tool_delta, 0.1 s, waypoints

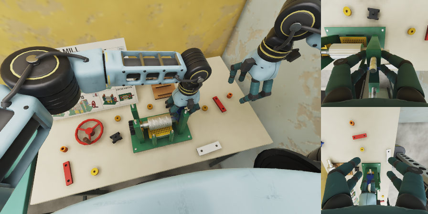R 252 375 280, 0 100 0, 22 0 -97, 59, tips 19 -38 131, 19 37 131, -19 38 131, -19 -38 131. L 78 493 269, -2 100 0, 98 2 22, 24, tips 18 19 131, 19 -22 131, -19 -21 130, -19 19 130. Base. Camera 651, 0 87 50, 100 0 0

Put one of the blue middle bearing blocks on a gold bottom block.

R501500500499500499501t500500500i500501500m500501500 L500500507500500500486t500485494i500524489m500521491r500479492 B500500500
